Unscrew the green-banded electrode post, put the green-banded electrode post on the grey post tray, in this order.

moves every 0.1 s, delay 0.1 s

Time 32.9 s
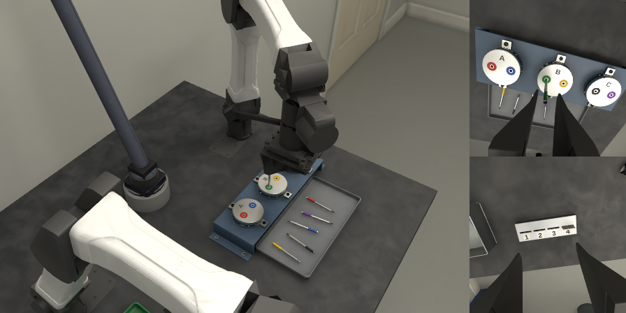C544 R495670305499600502553499585075 L515669413502600494562503578026

L500499499501562497500
L500499499501561497500
L500499499501561496500
L500499499501562496500
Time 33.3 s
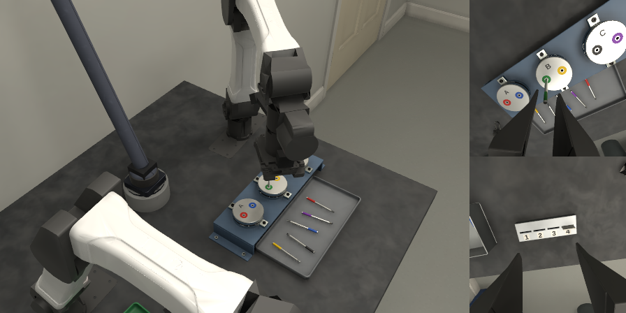C544 R495670305499600502553499585075 L515669413501600494600499507026

L500499501502562496500
L500499503501562496500
L500498503501562496500
L501497503500561496500
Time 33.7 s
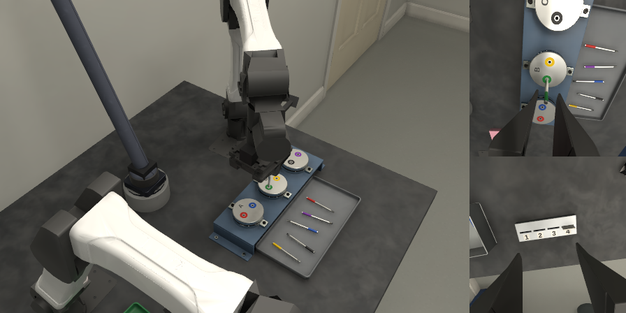C544 R495670305499600502553499585075 L515669412500600494571496430026

L501498502500561496492
L501499503500562495500
L500499502501558495500
L500499502501538497500
